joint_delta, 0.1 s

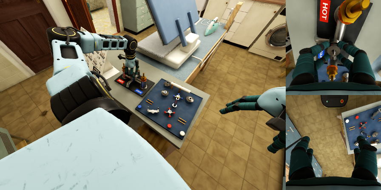R joints 107 21 -87 99 107 -96 -11, 411 -18 332, 0 0 -100, 0 100 0, 112, tips 19 -66 131, 19 66 131, -19 66 131, -19 -66 131. L joints 12 92 -33 85 94 -69 -158, 376 570 100, 0 -1 -100, 88 48 0, 18, tips 19 18 130, 19 -17 130, -19 -16 130, -19 16 130. Torso joints 762. Base. Head 54 53. Camera 96 62 633, 35 48 -81, 81 -59 0

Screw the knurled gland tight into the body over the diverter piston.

L500501500501501500598501t500500500i500499500m500499500r500501500 B500500500
